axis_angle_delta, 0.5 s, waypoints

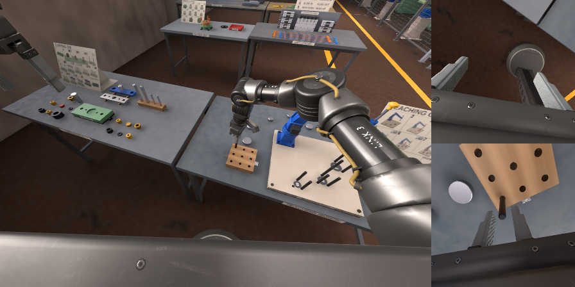R 611 -96 86, 0 0 -100, -86 51 0, 28. L 420 435 491, 0 0 -100, 0 -100 0, 110. Base. Head 2 52. Camera 125 3 672, 61 2 -79, 3 -100 0

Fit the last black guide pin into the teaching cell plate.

right position: 0.0 0.0 -1.7; rotation: 0.22 -0.97 -0.11 0.3
left position: 0.0 0.0 0.0
base: 0.0 0.0 0.0
